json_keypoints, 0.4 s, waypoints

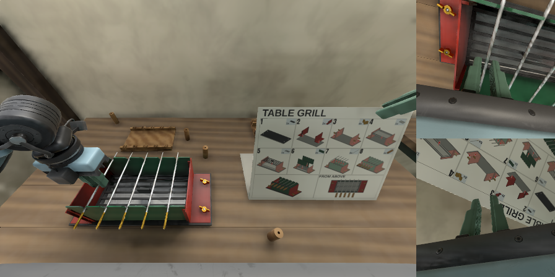R 441 -376 313, 47 1 -88, -58 76 -30, 16. L 372 298 122, -1 1 -100, 0 -100 -1, 15. Base. Head 0 47. Camera 198 0 480, 69 0 -73, 0 -100 0
{"right": {"points": [384.7, -377.9, 418.8, 451.3, -390.1, 318.2, 430.7, -362.8, 307.6]}, "left": {"points": [374.0, 297.3, 242.4, 372.4, 280.7, 122.3, 372.4, 315.2, 122.5]}, "base": [0.0, 0.0, 0.000], "head": [0.000, 0.813]}

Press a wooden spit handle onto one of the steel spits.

{"left": {"points": [374.6, 297.3, 302.4, 373.2, 280.9, 182.3, 373.2, 315.4, 182.6]}, "base": [0.1, -0.1, 0.000], "head": [-0.002, 0.811]}
